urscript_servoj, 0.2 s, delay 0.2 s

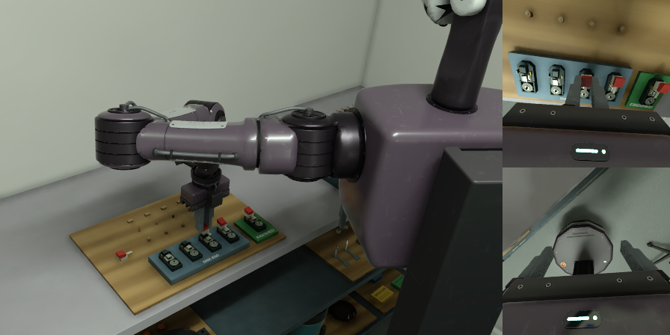R joints -4 2 -29 115 -1 -110 29, 369 -58 41, 0 0 -100, 0 -100 0, 110. L joints 77 84 -95 120 -74 -11 -21, 345 362 71, 0 0 -100, 57 -82 0, 15. Torso joints 747. Base. Camera -682 472 888, 83 -17 -53, -15 -99 8
servoj([-0.0750, 0.0373, -0.5017, 2.0027, -0.0107, -1.9185, 0.5132]) # right
rq_move(0) # right
servoj([1.3360, 1.4636, -1.6617, 2.0889, -1.2970, -0.1851, -0.3650]) # left
rq_move(220) # left
set_torso([0.747])
set_base([0.000, 0.000, 0.0000])

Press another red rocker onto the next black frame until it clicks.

servoj([1.3314, 1.4624, -1.6616, 2.0898, -1.2933, -0.1869, -0.4134]) # left
rq_move(234) # left
set_base([0.000, 0.000, 0.0002])
